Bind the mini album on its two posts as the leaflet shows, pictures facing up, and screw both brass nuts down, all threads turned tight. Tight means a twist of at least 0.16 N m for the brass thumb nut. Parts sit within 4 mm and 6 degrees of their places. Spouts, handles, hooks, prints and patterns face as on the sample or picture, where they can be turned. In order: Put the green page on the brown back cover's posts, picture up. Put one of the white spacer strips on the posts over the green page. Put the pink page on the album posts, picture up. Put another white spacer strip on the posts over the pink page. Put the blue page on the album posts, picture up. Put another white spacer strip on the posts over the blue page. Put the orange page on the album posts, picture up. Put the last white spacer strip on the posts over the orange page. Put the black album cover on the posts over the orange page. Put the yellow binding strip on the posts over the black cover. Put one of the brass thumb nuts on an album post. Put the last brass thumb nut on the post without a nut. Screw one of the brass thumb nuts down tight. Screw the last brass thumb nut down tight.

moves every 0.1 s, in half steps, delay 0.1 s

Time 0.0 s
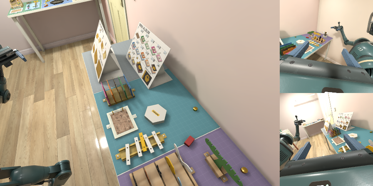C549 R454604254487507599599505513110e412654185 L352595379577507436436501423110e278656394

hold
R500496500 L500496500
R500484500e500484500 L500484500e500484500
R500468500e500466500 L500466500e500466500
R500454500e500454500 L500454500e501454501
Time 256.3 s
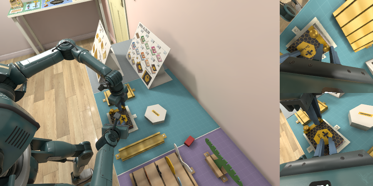C549 R464667347510564576599500487015e465599238 L462668371500600500547500588022e402599415

L500506500500500500510
hold
hold
hold
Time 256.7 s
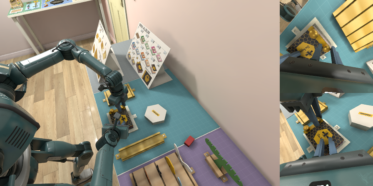C549 R464667347510564576599500487015e465599238 L462668371500600500547500588032e402600415

L500498500500492500500
L500496500500476500500
L501496501500452500500
L501498501500422500500
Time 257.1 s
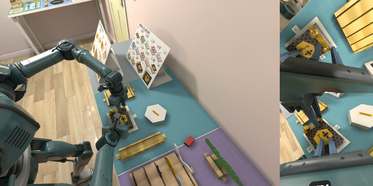C549 R464667347510564576599500487015e465599238 L462668371500600500540500592032e402599415

L500500500499402501500
L500502500499394501500
L500502500499392501500e503492497
L501500499499394501500
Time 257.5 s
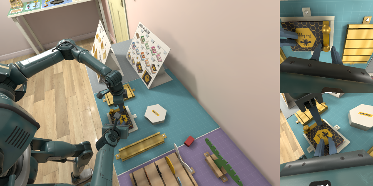C549 R464667347510564576599500487015e465599238 L462668371500600500476500597032e402600415

L501500499500396500500
L500502500500394500500
L500502500499392501500
L501500501499394501500
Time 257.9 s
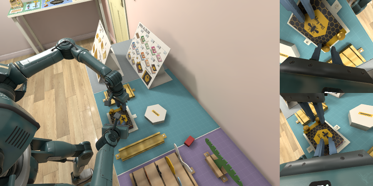C549 R464667347510564576599500487015e465599238 L462668371500600500414500552032e402598415

L501500501499394501500
L500500500499394501500
L500500500499394501500e503492497
L500502500500394500500
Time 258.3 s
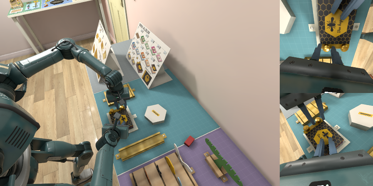C549 R464667347510564576599500487015e465599238 L462668371500600500403500476032e402598415

L501500499501394501500
L500500500499394501500
L501500501499394501500
L501502501499394501500
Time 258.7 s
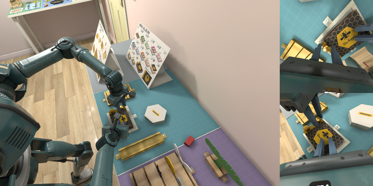C549 R465667347510564576599500487015e465599238 L462668371500600500448500415032e402597414

L500502500500394500500
L500500500500394500500
L501500501499394501500e504490496
L500500500499394501500
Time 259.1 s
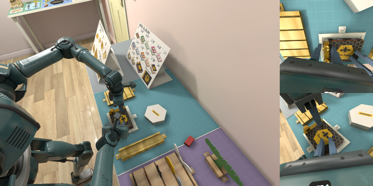C549 R464667347510564576599500487015e465599238 L462668371501600500523500403032e402597415

L500500500500394503500
L500500500499394501500
L501500501500394500500
L500500500500394500500
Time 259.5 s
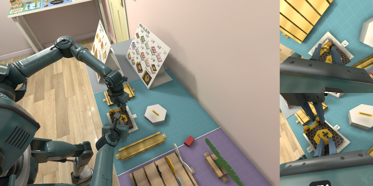C549 R464667347510564576599500487015e465599238 L462668371500600500585500447032e403595414

L500502500499394501500
L500502500499394501500
L501502501500402503500
L500500500500416503500
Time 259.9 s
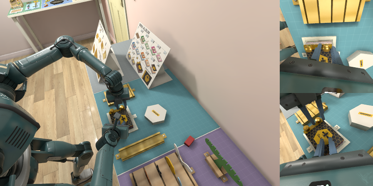C549 R464667347510564576599500487015e465599238 L462668371500600500598500522032e403595414

L500500500500442500500e503492497
L500500500500474500500
L501500499500494500500
hold
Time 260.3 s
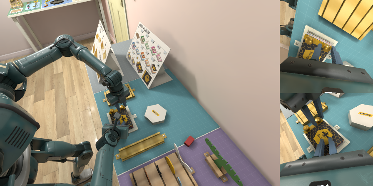C549 R464667347510564576599500487015e465599238 L462668371500600500579500561032e403593414

hold
L501502501500500500486
hold
hold
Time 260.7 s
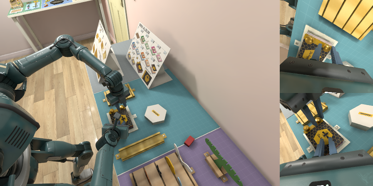C549 R464667347510564576599500487015e465599238 L462668371500600500579500562026e403594413

L501500499
L501502499500510500500
L501504499500524500493
L501504499500548500504
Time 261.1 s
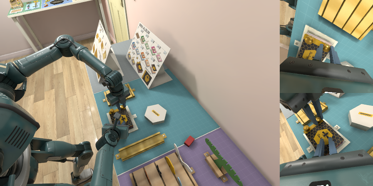C549 R464667347510564576599500487015e465599238 L462668371500600500580500560022e403594413

L501504499500578500500
L501504499499600499500
L503504500499606499500
L503504500501608499500
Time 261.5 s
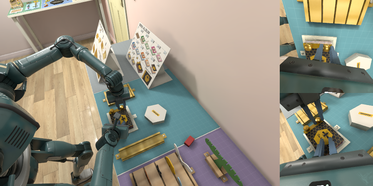C549 R464667347510564576599500487015e465599238 L462668371500600500599500512022e403595414

R501508499 L503504500501606499500
L503504500500606497500
L501504499499608499500e500500500
L503504500499608499500
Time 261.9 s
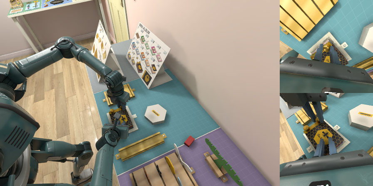C549 R464667347510564576599500487015e465599238 L462668371500600500579501439022e403596414

L503504500499606499500
L503504500500608497500
L503504500500608497500
L501504499499608499500
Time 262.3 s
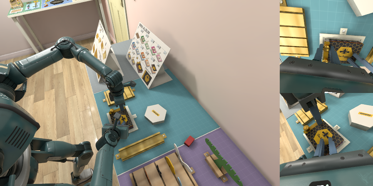C549 R465667347510564576599500487015e465599238 L462668371500600500513500401022e403596414

L501504499500608500500
L501504499500608500500
L501504499499606499500
L501504499499606499500e500500500
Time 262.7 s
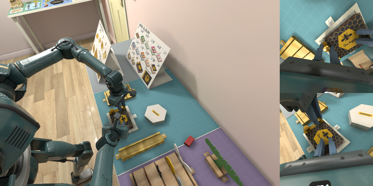C549 R465667347510564576599500487015e465599238 L462668371500600500439500421022e403598414

L501504499500608497500
L501504499501608499500
L501504499501608499500
L501504499500606500500
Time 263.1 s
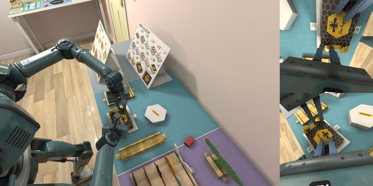C549 R465667347510564576599500487015e465599238 L462668371500600500401500486022e403598414

L501504499499606499500
L501504499499608499500
L501504499500608500500
L501504499501608499500e501500499
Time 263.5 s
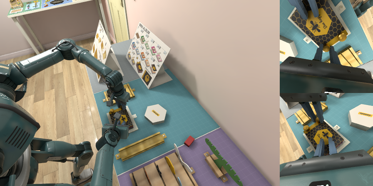C549 R465667347510564576599500487015e465599238 L462668371500600500420500560022e402599414

L500504500500608497500
L500504500499608499500
L500504500500606500500
L500504500500598500500
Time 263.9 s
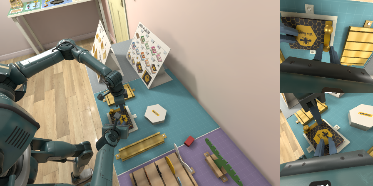C549 R465667347510564576599500487015e465599238 L462668371500600500486500599022e402599415

L500504500500584500500
L500504500500560500500
L500504500500528500500
L500504500500508500500
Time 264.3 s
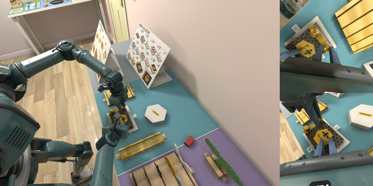C549 R465667347510564576599500487015e465599238 L462668371500600500544500590022e402600415

hold
hold
L500504500500500500510
hold
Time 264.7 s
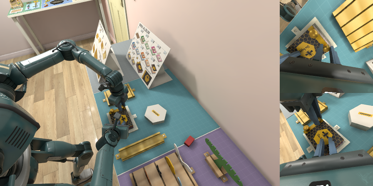C549 R465667347510564576599500487015e465599238 L462668371500600500547500588022e402600415

hold
hold
L501500501500492500500
L501498501500476500500e503492497
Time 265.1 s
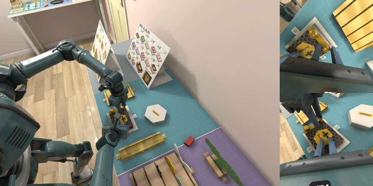C549 R465667347510564576599500487015e465599238 L462669371500600500547500588032e402600415

L500496500500450500500
L500498500500420500500
L500500500499402501500
L501502501499396501500
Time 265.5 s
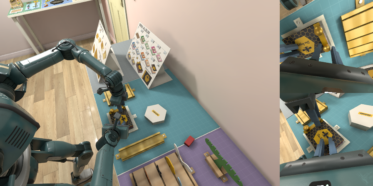C549 R465667347510564576599500487015e465599238 L462668371500600500514500599032e402599415

L501502501499394501500
L500500500500394500500e501494499
L500500500500394500500
L500500500499394501500
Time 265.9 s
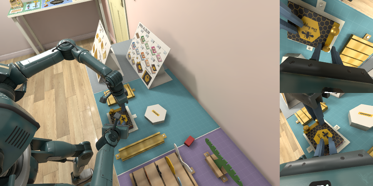C549 R465667347510564576599500487015e465599238 L462668371500600500440500580032e402599415

L500502500499394501500
L500500500499394501500
L501500499499394501500e503494497
L503500500499394501500
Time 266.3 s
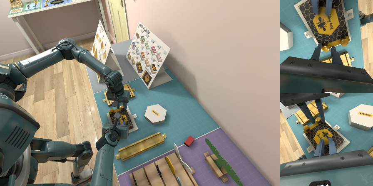C549 R465667347510564576599500487015e465599238 L462668371500600500401500515032e402599415

L501500501500392500500
L500502500501392501500
L500502500499394501500
L500500500499394501500
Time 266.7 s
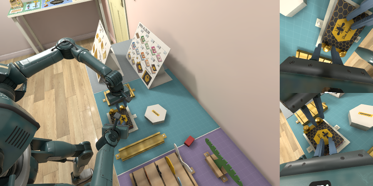C549 R465667347510564576599500487015e465599238 L462668371500600500420500441032e403598414

L500500500500394500500e503492497
L500500500500394500500
L500500500499394501500
L501500501499394501500
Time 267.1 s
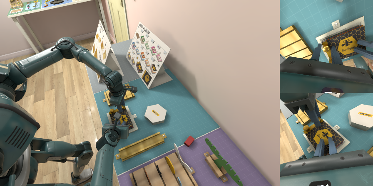C549 R465667347510564576599500487015e465599238 L462668371500600500485500401032e403597414

L501502501499394501500
L500502500500394500500e504490496
L500500500500394503500
L501500499499394501500
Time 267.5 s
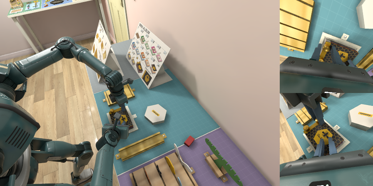C549 R465667347510564576599500487015e465599238 L462668371500600500559500419032e403596414

L500500500499394501500
L500500503500394500500
L501500501501394501500
L500502500500394503500
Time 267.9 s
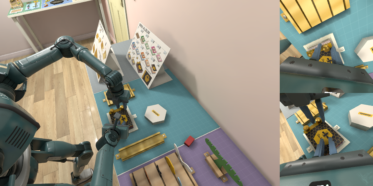C549 R465667347510564576599500487015e465599238 L462668371500600500599500484032e403595414

L500502500499402501500
L500500500500416500500
L501500499500442500500
L501500499500474500500
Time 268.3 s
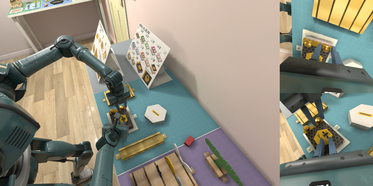C549 R465667347510564576599500487015e465599238 L462668371500600500586500552032e403594414

hold
hold
L500500500500500500486
hold
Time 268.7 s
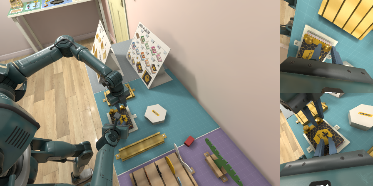C549 R465667347510564576599500487015e465599238 L462668371500600500579500561032e403594413

L501500501
L501500501499500501493
L501500501499502501500
L501502501500516500500
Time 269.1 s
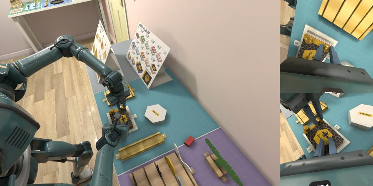C549 R465667347510564576599500487015e465599238 L462668371500600500579500562022e403594414

L500504500500534500500e503498497
L501504501500564500500
L501504501500590500500
L501504501501604499500
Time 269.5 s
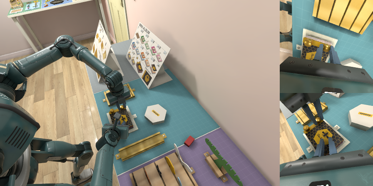C549 R465667347510564576599500487015e465599238 L462668371500600500592500540022e403594413

L501504501501608499500
L501504501500608497500
L501504501500606497500
L501504501500606497500
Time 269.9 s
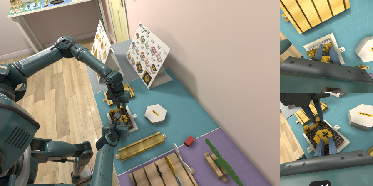C549 R465667347510564576599500487015e465599238 L462668371500600500593500464022e403596414

L501504501500608497500e499498501
L503504500499608499500
L503504500500608500500
L503504500500606497500
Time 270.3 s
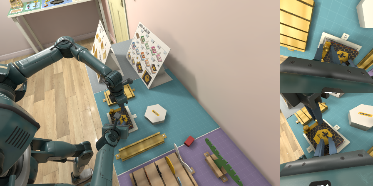C549 R465667347510564576599500487015e465599238 L462668371500600500541500409022e403596414

L503504500500606497500
L503504500501608499500
L503504500500608500500
L501504499500606500500
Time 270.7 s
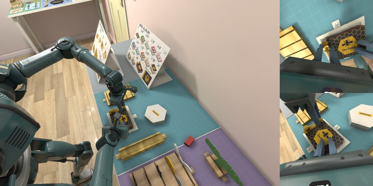C549 R465667347510564576599500487015e465599238 L462668371500600500465500406022e403597414

L500504500501606499500
L501504499500606497500e500496500
L501504499499606499500
L501504499500608500500
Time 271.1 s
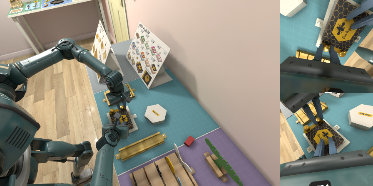C549 R465667347510564576599500487015e465599238 L462668371500600500409500458022e403598414

L500504500501608499500
L500504500501608499500
L500504500500608500500
L499504499499608499500
